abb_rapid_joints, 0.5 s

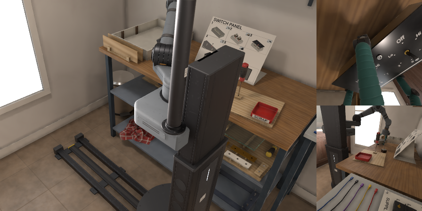R joints 26 33 51 89 -2 54 31, 443 -383 875, 8 16 -98, -92 38 -1, 128. Torso joints 790. Base. Camera -528 802 1745, 52 -60 -60, -73 -68 5
MoveAbsJ [26.1,32.7,51.0,88.7,-2.5,54.2,30.6], vmax, fine, tool0;
g_MoveTo 128.0;
Set_torso [789.8];
Set_base [0.0,0.0,0.0];

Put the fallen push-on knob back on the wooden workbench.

MoveAbsJ [31.5,29.5,51.6,83.7,-2.3,64.7,23.7], vmax, fine, tool0;
Set_base [0.1,0.0,0.0];
